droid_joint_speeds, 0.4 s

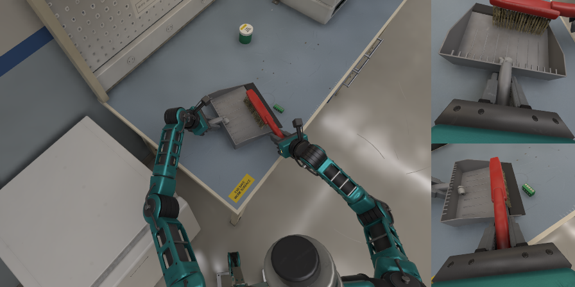R joints 43 23 -42 105 -153 77 28, 571 -80 55, 69 26 -68, 36 -93 0, 26. L joints 67 23 -47 48 -96 75 -57, 654 148 31, 23 -60 -77, -93 -36 0, 26. Torso joints 179. Camera 159 175 973, 40 -3 -92, -9 -100 -1

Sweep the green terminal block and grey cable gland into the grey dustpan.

[0.21, 0.19, 0.23, -0.05, 0.39, 0.10, -0.22, 1.00, 0.00, 0.00, 0.00, 0.00, 0.00, 0.00, 0.00, 1.00, 0.000]
